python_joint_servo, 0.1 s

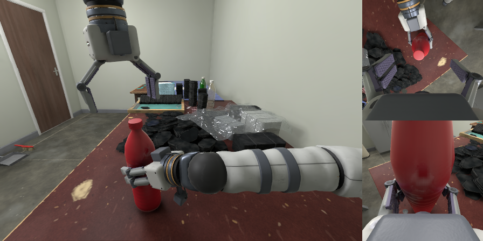R joints 116 23 83 110 -145 -40 65, 503 111 130, 60 68 -42, 76 -64 4, 71. L joints 169 -19 -21 48 31 -101 -145, 481 120 317, 7 -6 -100, -60 80 -9, 120. Torso joints 385. Camera 154 0 404, 93 0 -36, 0 -100 0
right.servo_j([2.027, 0.410, 1.456, 1.914, -2.527, -0.702, 1.137])
right.gripper.move(0.071)
left.servo_j([2.953, -0.326, -0.372, 0.833, 0.543, -1.756, -2.523])
left.gripper.move(0.120)
torso.move(0.385)

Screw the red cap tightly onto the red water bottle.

right.servo_j([2.016, 0.425, 1.459, 1.902, -2.511, -0.668, 1.139])
right.gripper.move(0.069)
left.servo_j([2.931, -0.281, -0.331, 0.723, 0.498, -1.821, -2.388])
